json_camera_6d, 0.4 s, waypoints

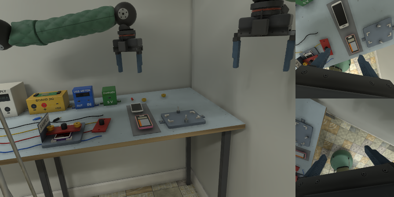R 298 -90 527, 6 95 31, 74 17 -65, 110. L -74 -119 811, 6 95 31, 90 8 -43, 80. Base. Camera 1131, -6 -95 -32
{"right": {"position": [0.298, -0.090, 0.527], "rotation": [0.670, -0.272, 0.690, 0.740, 0.169, -0.651], "gripper": 0.110}, "left": {"position": [-0.074, -0.119, 0.811], "rotation": [0.429, -0.307, 0.850, 0.901, 0.083, -0.425], "gripper": 0.080}, "base": [0.000, 0.000, 0.000]}

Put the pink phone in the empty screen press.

{"right": {"position": [0.299, -0.090, 0.526], "rotation": [0.670, -0.273, 0.690, 0.740, 0.170, -0.651], "gripper": 0.110}, "left": {"position": [-0.039, -0.074, 0.770], "rotation": [-0.089, -0.309, 0.947, 0.994, -0.086, 0.066], "gripper": 0.080}, "base": [0.000, 0.000, 0.000]}
